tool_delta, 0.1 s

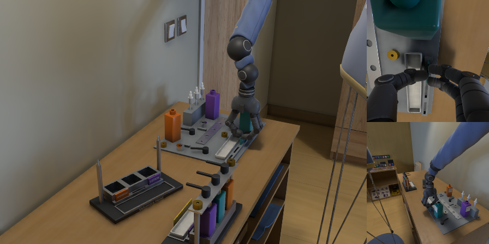R 242 798 1541, 0 100 0, 90 0 -44, 0, tips 0 -12 158, 15 9 160, -15 9 160. Base. Camera 841, 0 43 90, 100 -1 0

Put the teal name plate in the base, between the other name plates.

R500500500t500506496i500495497m500495497 B500500500
